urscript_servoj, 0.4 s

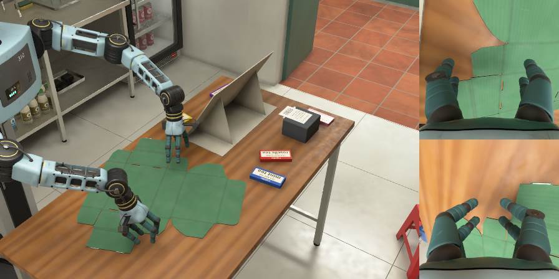R joints 74 31 -95 55 78 -54 -156, 656 -252 826, 32 3 -95, -94 -8 -32, 35, tips 19 -26 131, 19 26 131, -19 26 131, -19 -26 131. L joints 76 25 -95 55 -87 62 -57, 615 158 832, 12 -20 -97, 7 -98 20, 112, tips 19 66 131, 19 -66 131, -19 -66 131, -19 66 131. Torso joints 714. Base. Camera 1140 -1170 1984, -23 76 -61, 96 29 0
servoj([1.2973, 0.5460, -1.6512, 0.9612, 1.3662, -0.9456, -2.7291]) # right
rq_move(174) # right
set_thumb([0.019, -0.026, 0.131]) # right
set_index([0.019, 0.026, 0.131]) # right
set_middle([-0.019, 0.026, 0.131]) # right
set_ring([-0.019, -0.026, 0.131]) # right
servoj([1.3274, 0.4394, -1.6636, 0.9616, -1.5257, 1.0772, -0.9903]) # left
rq_move(0) # left
set_thumb([0.019, 0.066, 0.131]) # left
set_index([0.019, -0.066, 0.131]) # left
set_middle([-0.019, -0.066, 0.131]) # left
set_ring([-0.019, 0.066, 0.131]) # left
set_torso([0.714])
set_base([0.000, 0.000, 0.0000])

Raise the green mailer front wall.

servoj([1.2614, 0.5339, -1.6494, 0.9269, 1.3613, -0.9111, -2.7453]) # right
servoj([1.2935, 0.4120, -1.6677, 0.9202, -1.5310, 1.0464, -1.0048]) # left
set_base([0.000, 0.000, -0.0001])
